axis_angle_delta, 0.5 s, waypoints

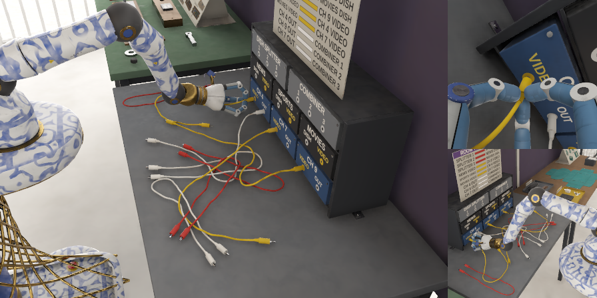R 757 128 867, 96 0 -28, 14 -86 49, 7, tips 0 -11 133, 10 5 134, -10 6 134. Base. Camera 318 -1067 1628, 23 76 -60, 96 -29 -1

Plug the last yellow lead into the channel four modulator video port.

position: 0.7 0.0 0.2; gripper: 0.0; thumb: 0.0 0.4 -0.3; index: -0.6 -0.3 -0.4; middle: 0.6 -0.3 -0.4
base: 0.0 0.0 0.0
